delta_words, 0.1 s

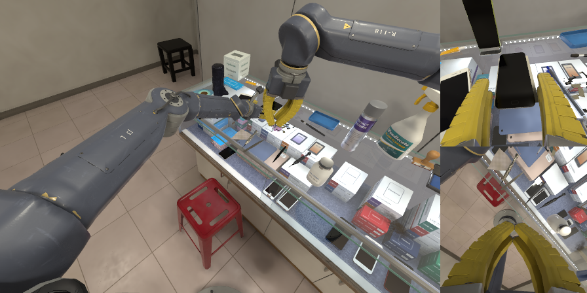R 162 367 446, -6 100 1, 99 6 -10, 0. L 214 562 773, 65 47 60, 68 0 -74, 87. Camera 1485, 0 73 68, 100 0 0

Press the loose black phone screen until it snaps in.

R right 0 open 40 L left 3 up 16 near 3 tipaway 0 close 1
